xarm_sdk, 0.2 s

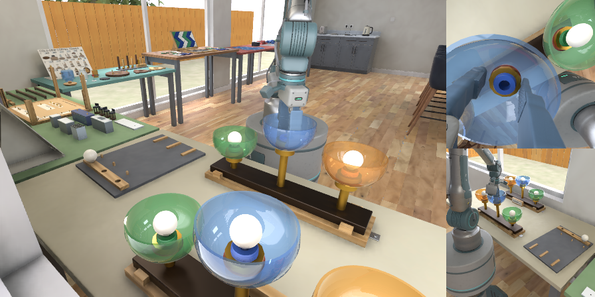R 265 286 195, -2 -6 -100, -36 -93 6, 61. Base. Camera 737 805 484, -43 -79 -44, -88 47 1
arm.set_servo_cartesian([265.2, 285.8, 195.1, 176.5, 0.1, -21.0])
arm.set_gripper_position(580)
base.move(0.0, 0.0, 0.0)

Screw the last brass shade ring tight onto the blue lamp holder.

arm.set_servo_cartesian([266.1, 286.7, 194.9, 176.7, -0.3, -21.0])
